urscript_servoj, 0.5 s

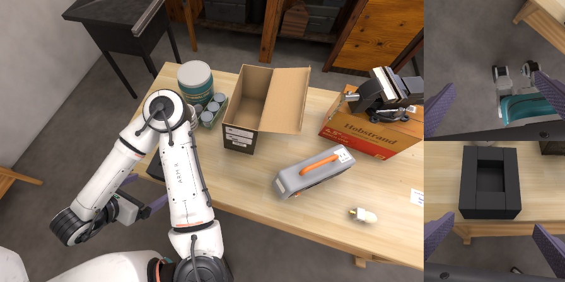R joints 110 17 -100 134 -86 108 -12, 325 -158 118, 34 -46 -82, -81 -59 -1, 128. L joints 144 35 -94 94 -42 112 -113, 325 159 388, 0 0 -100, 0 -100 0, 128. Torso joints 383. Camera 62 -317 748, 44 -13 -89, -44 -89 -9
servoj([1.9224, 0.3015, -1.7396, 2.3418, -1.5046, 1.8907, -0.2120]) # right
rq_move(0) # right
servoj([2.5128, 0.6155, -1.6399, 1.6422, -0.7320, 1.9579, -1.9675]) # left
rq_move(0) # left
set_torso([0.383])

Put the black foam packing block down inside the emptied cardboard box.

servoj([1.9538, 0.1643, -1.8052, 2.3077, -1.4960, 1.8551, -0.1515]) # right
servoj([2.5135, 0.6174, -1.6391, 1.6417, -0.7314, 1.9584, -1.9682]) # left
